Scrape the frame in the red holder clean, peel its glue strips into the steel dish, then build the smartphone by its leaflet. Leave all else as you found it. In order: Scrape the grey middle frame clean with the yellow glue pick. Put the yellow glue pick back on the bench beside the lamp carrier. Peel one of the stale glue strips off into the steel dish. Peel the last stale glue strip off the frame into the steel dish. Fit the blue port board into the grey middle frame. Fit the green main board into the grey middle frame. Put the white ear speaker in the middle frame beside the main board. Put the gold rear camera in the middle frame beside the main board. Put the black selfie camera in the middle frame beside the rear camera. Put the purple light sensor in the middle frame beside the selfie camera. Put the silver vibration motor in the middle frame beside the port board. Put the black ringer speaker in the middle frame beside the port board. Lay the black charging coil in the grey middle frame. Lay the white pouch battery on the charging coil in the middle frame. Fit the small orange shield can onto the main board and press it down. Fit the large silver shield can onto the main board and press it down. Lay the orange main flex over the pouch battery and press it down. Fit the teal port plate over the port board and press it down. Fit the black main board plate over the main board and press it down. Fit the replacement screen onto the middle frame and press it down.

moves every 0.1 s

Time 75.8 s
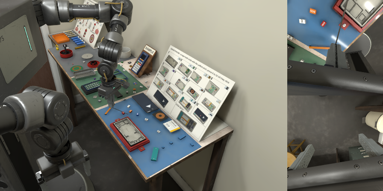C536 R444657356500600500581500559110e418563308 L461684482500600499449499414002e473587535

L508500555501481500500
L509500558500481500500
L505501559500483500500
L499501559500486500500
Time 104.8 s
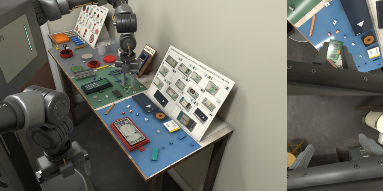C536 R444657357500600500581500559110e418563308 L481661490498600491596500473031e467569551

L494500484501533500500
L494500484500533500500
L494500483500533500500
L494500483500532500500
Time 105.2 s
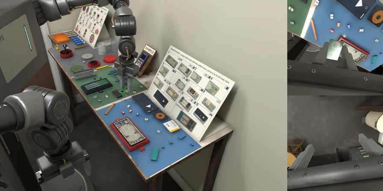C536 R444657357500600500581500559110e418563308 L479662483494600493575500434031e470568543

L494500483500532499500
L495499485500532499500
L495499486500532499500
L496499486500532500500
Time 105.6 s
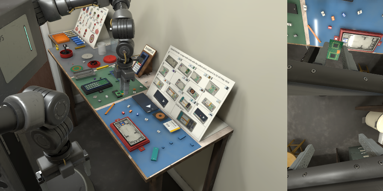C536 R444657357500600500581500559110e418563308 L477661477493600496541500409031e472566535

L496500485500532500500
L497499485500533499500e503492477
L497499486500532499500e502491477
L497499486500532499500
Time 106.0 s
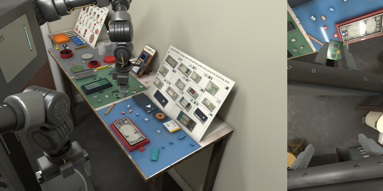C536 R444657357500600500581500559110e418563308 L475661472493600500498500400031e473564527

L496500485500532500500
L497499485500533500500
L498499486500533500500
L498499486500532499500
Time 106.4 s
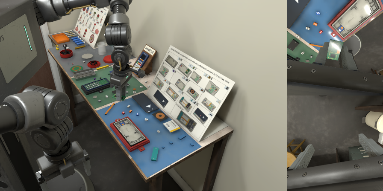C536 R444657357500600500581500559110e418563308 L474661466493600503456500410031e474562518

L498499485499532499500
L499499485499532499500e498491478
L499499486500532500500e498491479
L499499486500532500500
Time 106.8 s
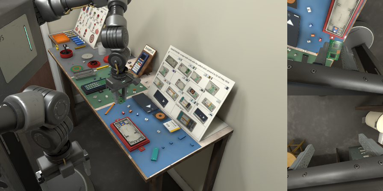C536 R444657357500600500581500559110e418563308 L474661460496600505422500437031e473559510

L499499486499532500500
L500499487499532500500
L500498487499533500500
L500498486500533500500
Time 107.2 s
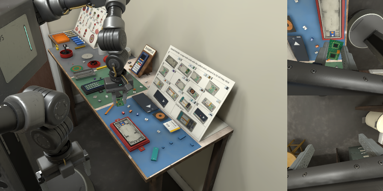C536 R444657357500600500581500559110e418563308 L474660455498600505403499476031e472557504

L501498486500532500500
L502499486499532500500
L503499488499530500500e495492486
L501499492499521500500
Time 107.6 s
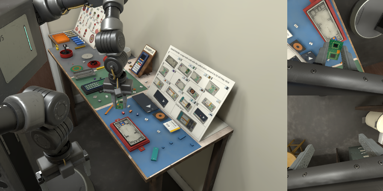C536 R444657356500600500581500559110e418563308 L474660450500600505401499513031e471555498

L500499497
hold
hold
L502500496500512500500
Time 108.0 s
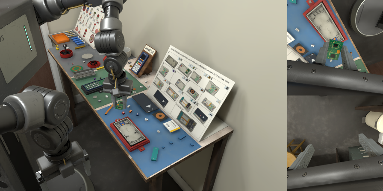C536 R444657357500600500581500559110e418563308 L474660449501600505402500522031e470554496

L505500491500524500500
L509499485500532499500
L514499482500532499500
L519499481500532500500
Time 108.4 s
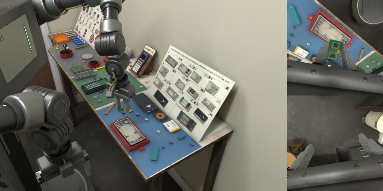C536 R444657357500600500581500559110e418563308 L478660445503600504416500555031e469553491

L522501482500532500500
L521507485499528500500e501512488
L517515489499522500500e503518491
L510526494500512500500e506528494
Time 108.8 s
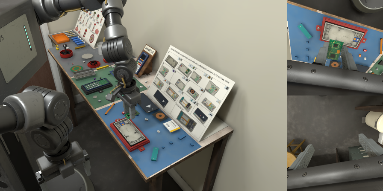C536 R444657357500600500581500559110e418563308 L486663438504600502444500583031e468556486

L505533498e507534497
L501537499e507537499
L500538500e504533496
L499538500
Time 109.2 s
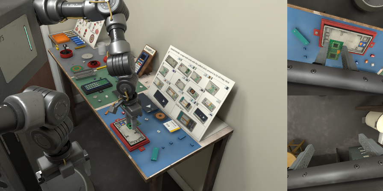C536 R444657357500600500581500559110e418563308 L487678438504600503445500584031e470570484

L499537500
L499533500e501531498
L500527501e502529501
L500517501
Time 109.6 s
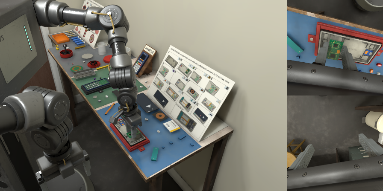C536 R444657356500600500581500559110e418563308 L486690438504600503445500584031e471581483

hold
hold
hold
hold
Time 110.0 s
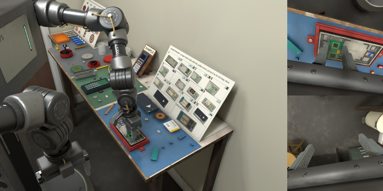C536 R444657357500600500581500559110e418563308 L486690438504600503445500584031e471583483

L500504500
L500508500
L500510500
L500508500
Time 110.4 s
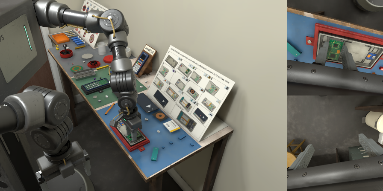C536 R444657357500600500581500559110e418563308 L486693438504600503445500584031e471585482

hold
hold
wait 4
L500500501500500500503
hold
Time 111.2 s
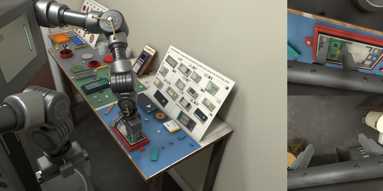C536 R444657357500600500581500559110e418563308 L486694438504600503445500584031e470586482

L500499501
L501493501499500501500
L503487501499500502500
L505483503498500503500
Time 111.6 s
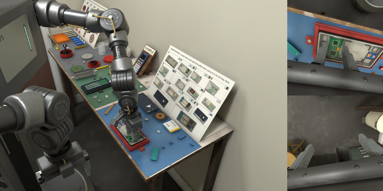C536 R444657357500600500581500559110e418563308 L487692438503600502445500584034e471584484

L505484503498500503500
L503489503
L501496501
hold
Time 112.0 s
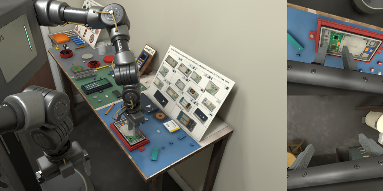C536 R444657357500600500581500559110e418563308 L488688439500600500445500584034e472581486

hold
L502500501500494500500
L504500502500487500500
L507500503500477500500
